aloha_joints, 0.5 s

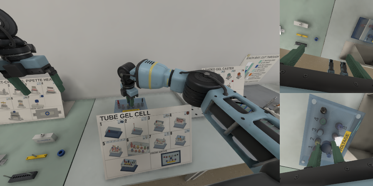R joints 112 5 -97 59 -84 87 -64, 581 -27 1013, 1 -1 -100, -89 -46 0, 27. L joints 129 47 -87 87 -76 109 -137, 504 298 1200, 0 0 -100, 0 -100 0, 110. Torso joints 471. Base. Camera 155 -15 1405, 79 -13 -60, -17 -99 0
[2.251, 0.812, -1.524, 1.511, -1.327, 1.894, -2.396, 1.00, 1.959, 0.090, -1.686, 1.026, -1.462, 1.524, -1.121, 0.24, 0.471, 0.000, 0.000, 0.000]

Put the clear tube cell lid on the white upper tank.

[2.252, 0.812, -1.523, 1.511, -1.326, 1.895, -2.396, 1.00, 1.961, 0.091, -1.686, 1.028, -1.462, 1.526, -1.120, 0.41, 0.471, 0.000, 0.000, 0.000]
